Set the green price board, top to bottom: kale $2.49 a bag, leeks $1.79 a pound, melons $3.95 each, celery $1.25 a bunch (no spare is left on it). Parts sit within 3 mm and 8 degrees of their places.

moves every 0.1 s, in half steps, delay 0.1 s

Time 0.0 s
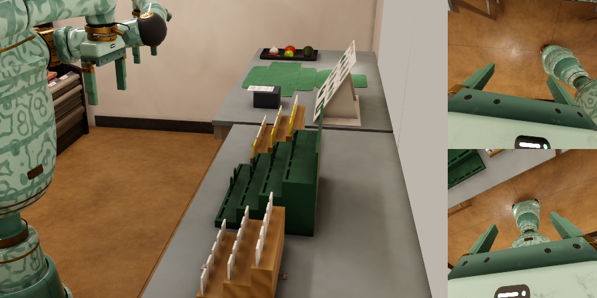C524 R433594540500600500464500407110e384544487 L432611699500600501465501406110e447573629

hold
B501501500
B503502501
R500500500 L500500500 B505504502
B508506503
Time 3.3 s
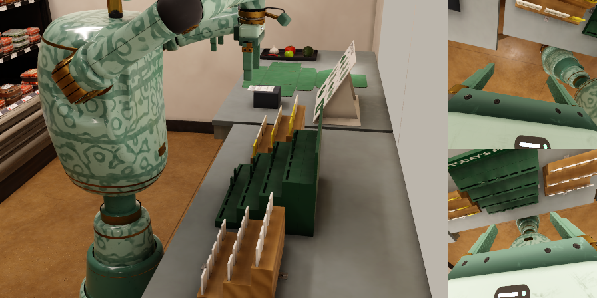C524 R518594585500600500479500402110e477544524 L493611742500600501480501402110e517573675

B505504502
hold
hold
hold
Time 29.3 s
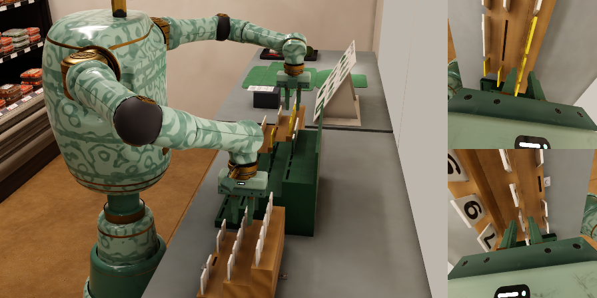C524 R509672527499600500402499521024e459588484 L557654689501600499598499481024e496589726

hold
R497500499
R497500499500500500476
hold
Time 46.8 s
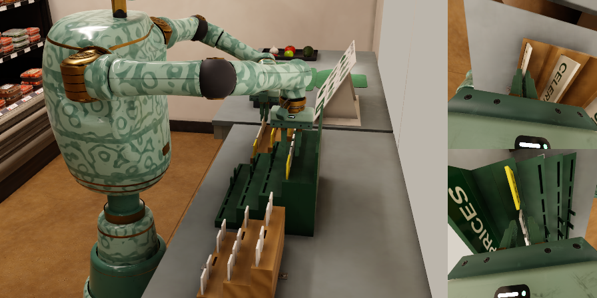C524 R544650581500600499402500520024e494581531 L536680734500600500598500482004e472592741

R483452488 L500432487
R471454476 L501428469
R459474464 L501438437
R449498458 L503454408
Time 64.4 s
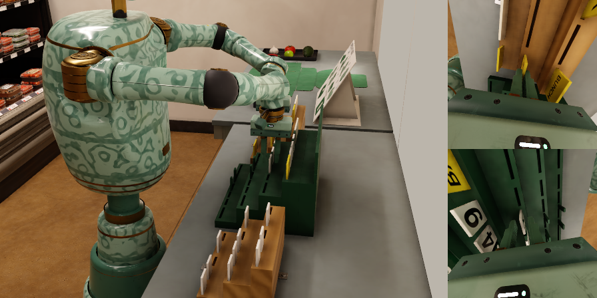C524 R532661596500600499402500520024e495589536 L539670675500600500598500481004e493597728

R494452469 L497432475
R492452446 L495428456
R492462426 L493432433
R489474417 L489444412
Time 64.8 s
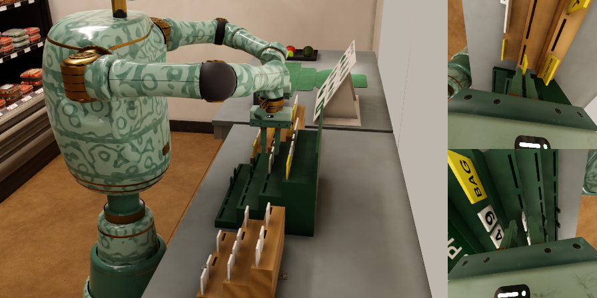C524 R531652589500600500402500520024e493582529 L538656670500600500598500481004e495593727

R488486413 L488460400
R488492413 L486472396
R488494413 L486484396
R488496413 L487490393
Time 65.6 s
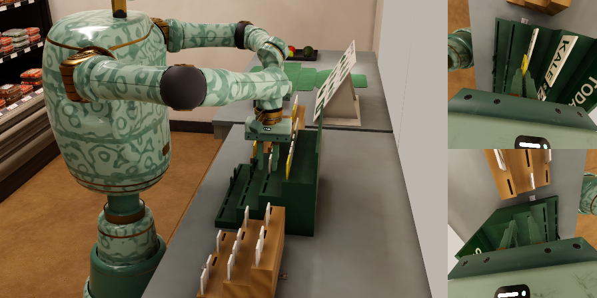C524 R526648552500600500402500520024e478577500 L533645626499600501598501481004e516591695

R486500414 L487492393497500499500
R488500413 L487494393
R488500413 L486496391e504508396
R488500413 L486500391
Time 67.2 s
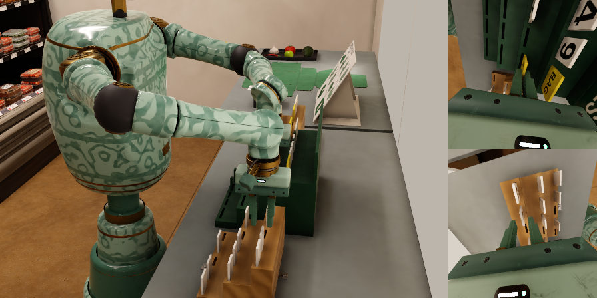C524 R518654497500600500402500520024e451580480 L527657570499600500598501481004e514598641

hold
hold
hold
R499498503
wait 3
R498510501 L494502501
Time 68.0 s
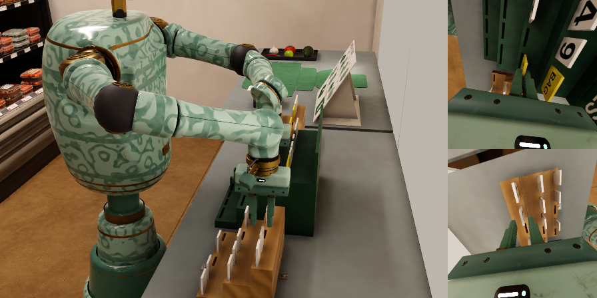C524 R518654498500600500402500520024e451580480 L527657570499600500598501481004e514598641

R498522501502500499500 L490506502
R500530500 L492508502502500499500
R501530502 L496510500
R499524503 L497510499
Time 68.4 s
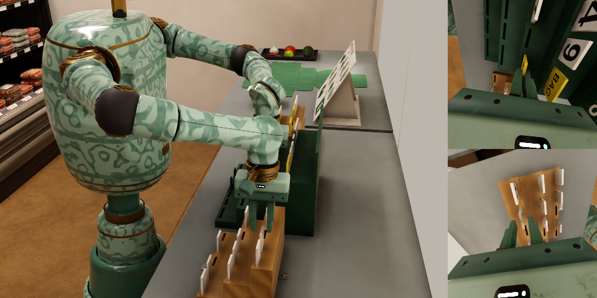C524 R518658498500600501402500521024e451582480 L526658570499600500598501481004e514599641

R498514501 L498510501
R498506501 L499512503
R500502500500500500476 L499514503
L500512500
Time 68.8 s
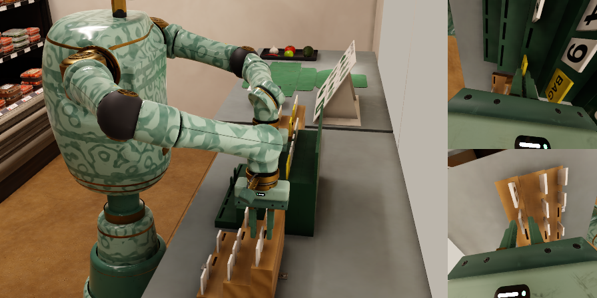C524 R518662498500600501402500520024e452584480 L526661570499600500598501481004e514600641

L500506500
L498502501
hold
hold
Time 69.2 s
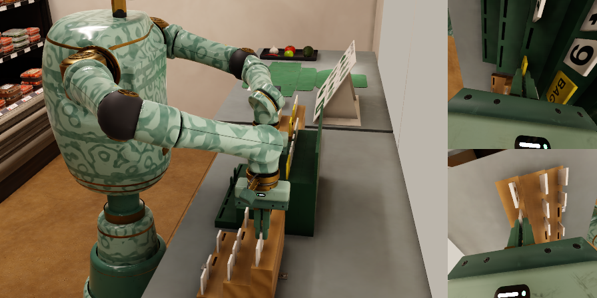C524 R518662498500600501402500520004e452584480 L526662570499600500598501481004e514601641

R498494501 L500500500501500502520
R498490501 L500498500
R498482501 L498494501
R499472503 L498488501e500502504
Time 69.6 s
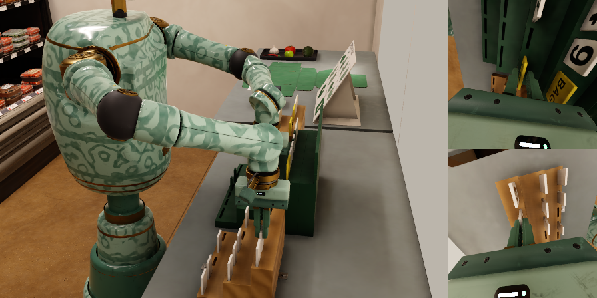C524 R518662498500600501402500520004e452584480 L526662570499600500598502481024e514601641

R500456504 L500474504
R500446509 L501460511
R503450525 L507452530
R504460542 L512452554
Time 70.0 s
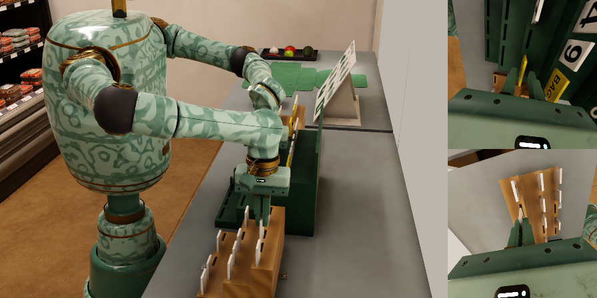C524 R518653499500600501402500520004e451580480 L526657571499600500598501481024e515599642

R506470555 L520462579
R508478560 L524472597500500500500
R508484560 L524484603
R507486561500500500500 L525492605e507500599
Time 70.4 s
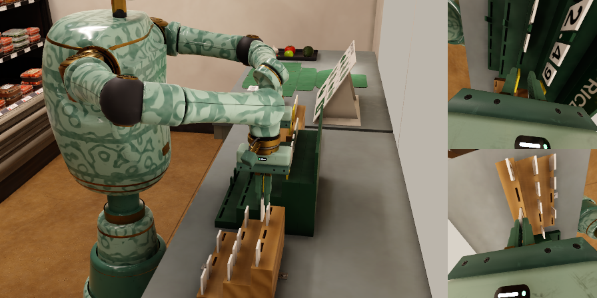C524 R520646509500600501402500520004e454577482 L530649586499600500598501481024e519594658

R507490561 L525496605
R507492561 L525498605
R508492563 L526500607
R508492563 L525500605
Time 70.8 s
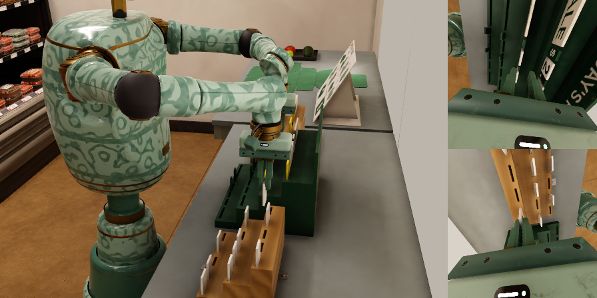C524 R522644523500600500402500521004e461576486 L535648609499600500598501481024e520593679

R505494562 L525500605
R507494561 L525500605
R508494563 L524500603
R508494563 L524500603
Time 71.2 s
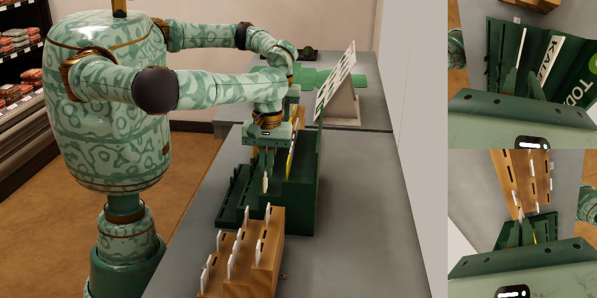C524 R524643536500600500402500520004e468575491 L541648632499600500598501481024e515591699

R507496561 L525500605
R507496561 L525500605
R507494561 L524500603
R507494561 L524500603
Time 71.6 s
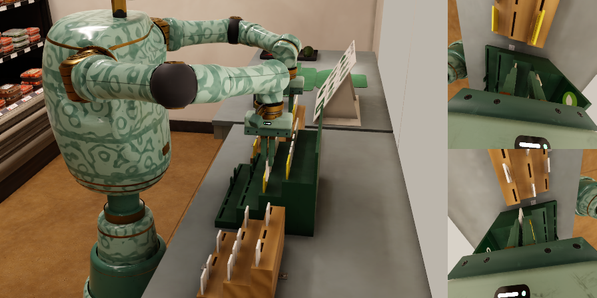C524 R526642550500600500402500521004e476575499 L547648655499600500598500481024e506589714

R508496563 L524500603
R508498563 L524500603
R507498561 L524500603
R507500561 L524498603
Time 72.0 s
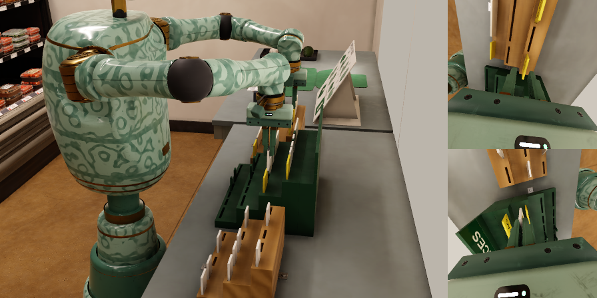C524 R527641563500600500402500521004e483575508 L552648677500600499598500481024e498588724

R507504561 L524498603
R507508561 L526500603
R508516558 L526502603
R507526552 L526504603
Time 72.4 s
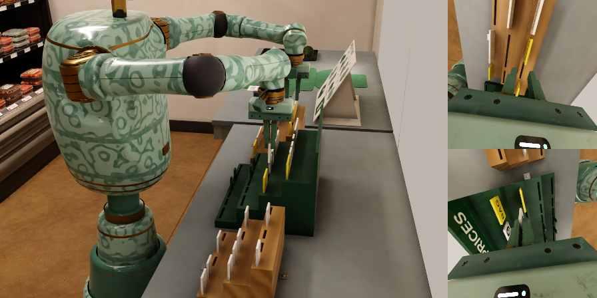C524 R529642576500600500402500521004e489576518 L558648700500600499598500481024e492587729

R503540534 L525506599
R501552515 L520510590
R500550504500500500500 L515514570500500500500
R500540500 L512520549
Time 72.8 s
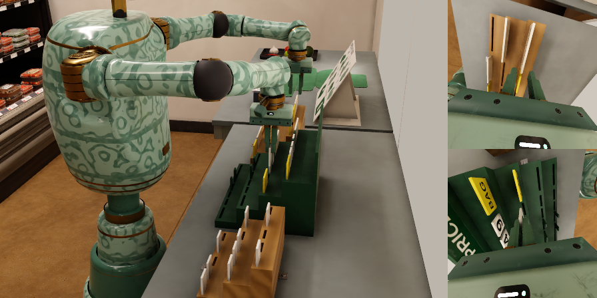C524 R530651584500600500402500520004e492581525 L563650722500600499598500481024e492588730

R499526498 L507520525
R497514499 L503516507
R497504499 L500508500
hold
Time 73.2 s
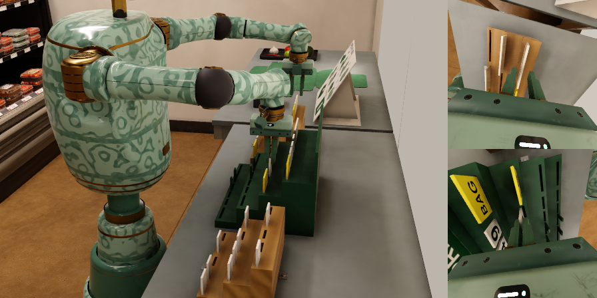C524 R530657584500600500402500520004e492585526 L565654729500600499598500481024e494589728

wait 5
L499498498
hold
hold
hold
R495502503 L497510499
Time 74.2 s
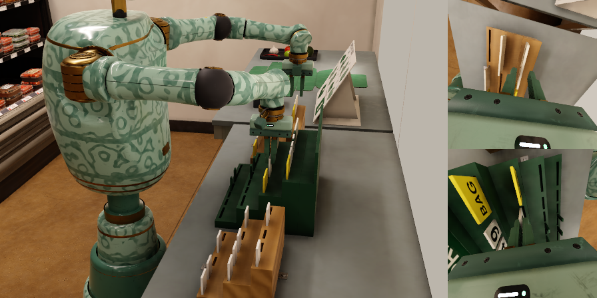C524 R530657584500600500402500520004e492585526 L565654728500600499598500481024e494589728

R491506504499500498500 L497520499
R493508503 L499528498
R497508499 L499530498
R499510498 L500524500
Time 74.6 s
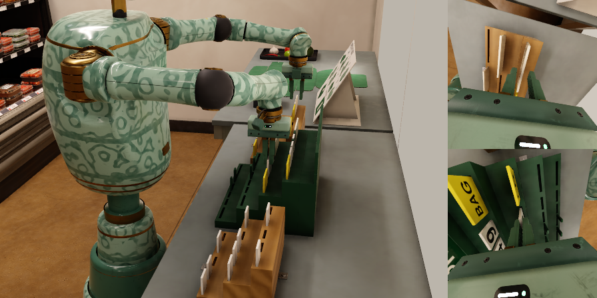C524 R529658585500600499402501520004e492586526 L565658728500600499598500481024e494591728

R500512500 L497514499
R498512501 L499506498
R499514498 L500502500500500500476
R499512498
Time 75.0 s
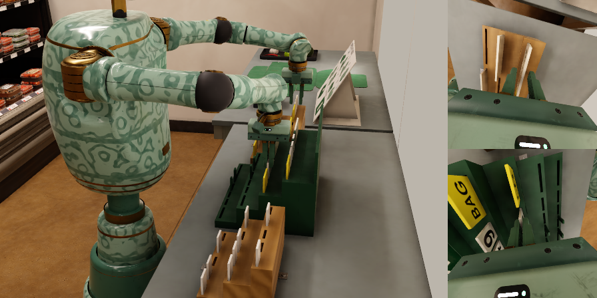C524 R529661585500600499402501520004e492587526 L565662728500600499598500481024e494592727

R500506500
R498502501
hold
hold
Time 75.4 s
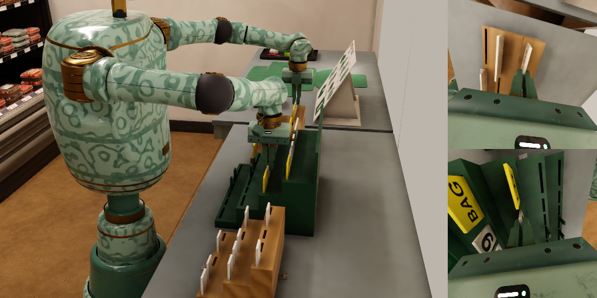C524 R529663585501600499402501520004e492588526 L565662728500600499598500481004e494593727

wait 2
R500500500500500500520 L498496501
L498490501
R500494500 L500480500
R497486499 L499470498
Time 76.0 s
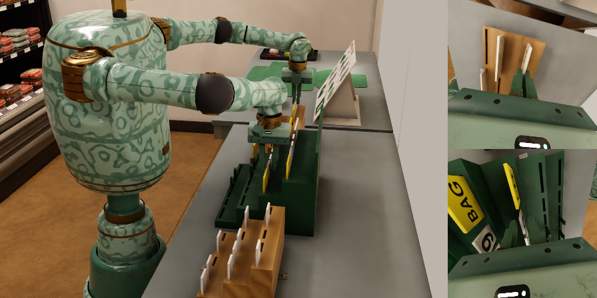C524 R529663585501600499402501520024e492588526 L565661728500600499598500481004e494592728

R496472497 L497456499
R497462493 L497442499
R492458479 L496428495
R486460465 L492422484
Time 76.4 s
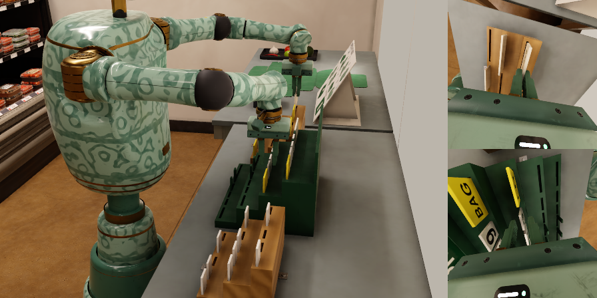C524 R529657584501600499402501520024e492585525 L565652728500600499598500481004e493589729

R480472452 L480444452500498500500
R478484444 L466476423
R477494442 L460500411500500500500
R477502442 L456512408
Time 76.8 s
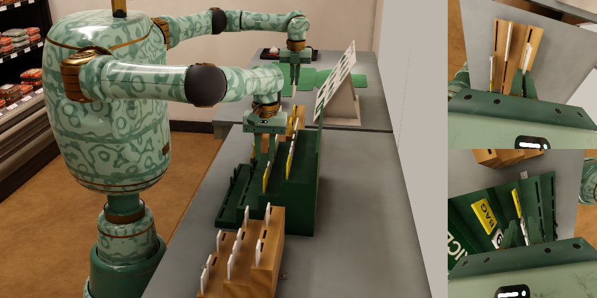C524 R525651575501600500402501520024e488581515 L561641719501600500598499482004e490585732

R477508442 L456520408
R477510442499500503500 L459524409
R478510444 L459526409
R479512446 L459528409
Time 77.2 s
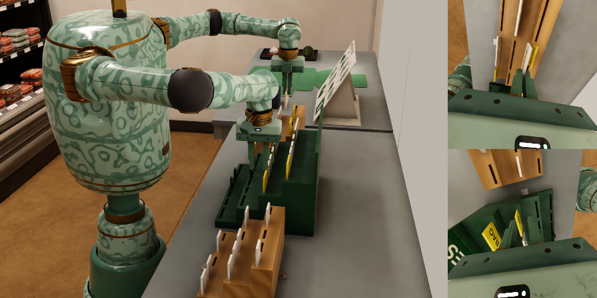C524 R520653562500600500402500520024e481580504 L552645699500600500598500482004e488586733

R478516444 L459526409
R478518444 L459526409
R480522448 L457526410
R480528452 L460526411
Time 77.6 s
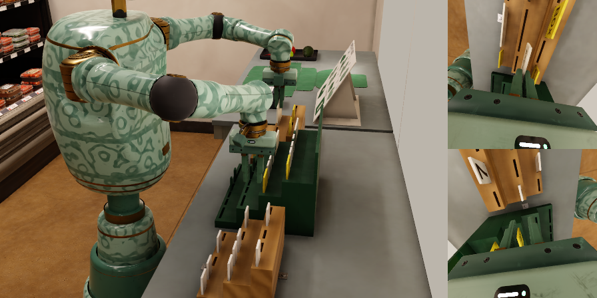C524 R516656550500600500402500520024e473581495 L543651679500600500598500482004e492589730

R483534459 L460526411
R488538470 L460526411
R492532484 L458526411
R497520495 L461528412
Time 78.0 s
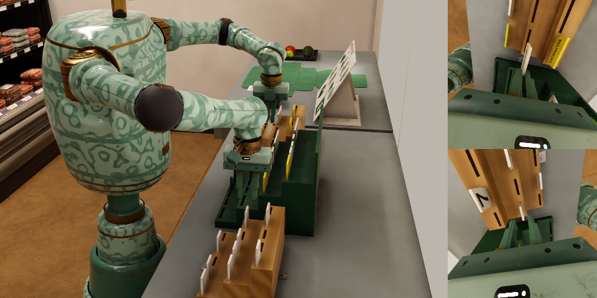C524 R512663542499600500402499520024e468585490 L535656660499600500598501482004e500594722

L464532420
L468534431
L478530453
L487528473
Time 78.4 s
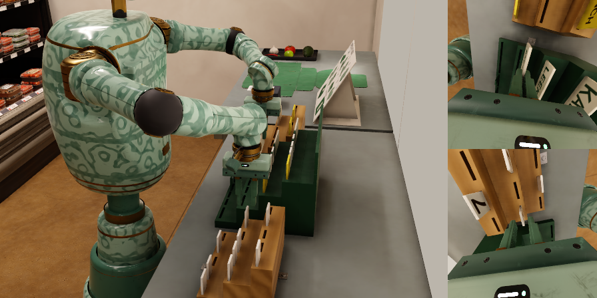C524 R512666541499600500402500520024e467586490 L527663642499600500598501482004e507599711

L495520489
L496512497
hold
hold
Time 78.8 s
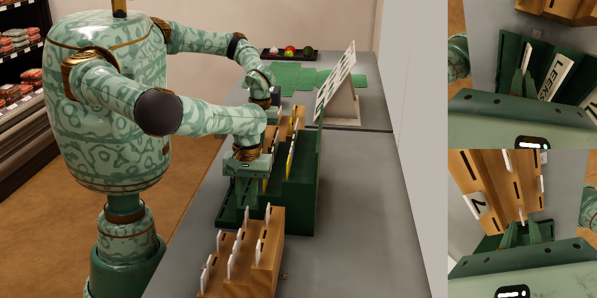C524 R512666541499600500402500520024e467586490 L525668639499600500598501482004e508603708

L500498500500502500500
R500500500
hold
hold
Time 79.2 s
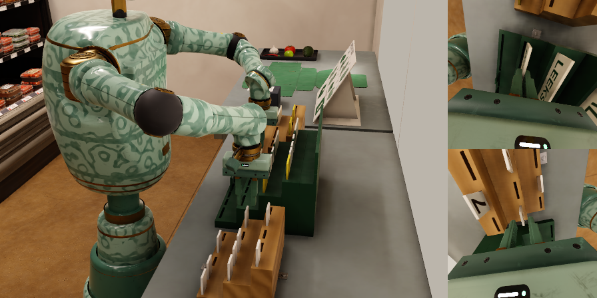C524 R512666541499600500402500520024e467586490 L525668639499600500598501481004e508603708

hold
R499510498 L494502501
R499522498 L490504502
R500528500 L492506502
R500530500 L497508499
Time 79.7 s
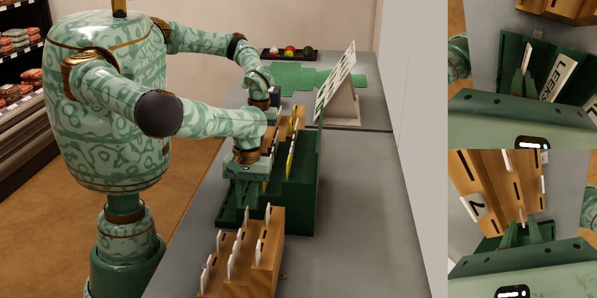C524 R512668541499600500402499520024e468587490 L524669639499600500598501481004e508603708

R500524500 L500510500
R500514500 L498512501
R498508501 L498514501
R498502501500500500476 L500514500
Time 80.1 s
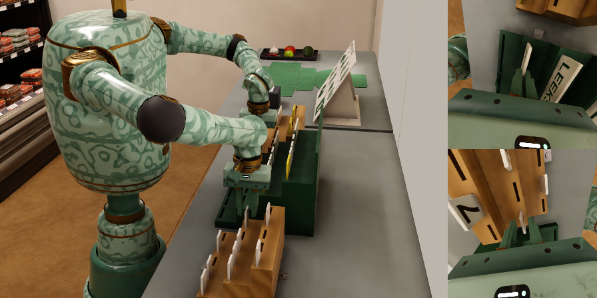C524 R512673541499600499402500520024e468590491 L524671639499600500598501481004e508604708

L500510500
L500506500
hold
hold
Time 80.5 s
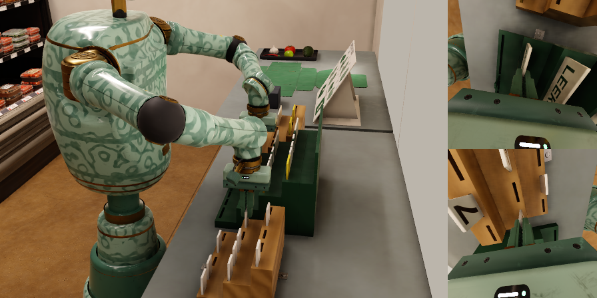C524 R512674541499600499402499520004e468591491 L524674639499600500598501481004e508605708

R500496500 L498500501502500499520
R500492500
R498482501 L500496500
R498472501 L500486500
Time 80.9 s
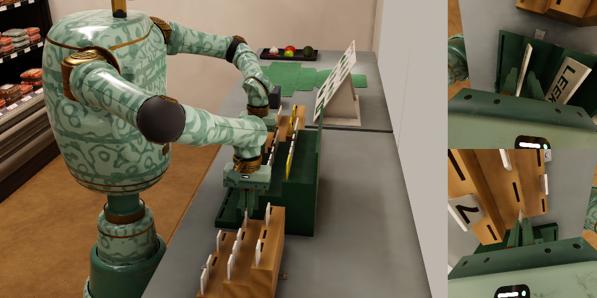C524 R512673541499600500402499520004e468590491 L524674639499600500598501481024e508605708

R501460511 L499472503
R502452523 L499460507
R503452549 L499458521
R507456572 L499462536
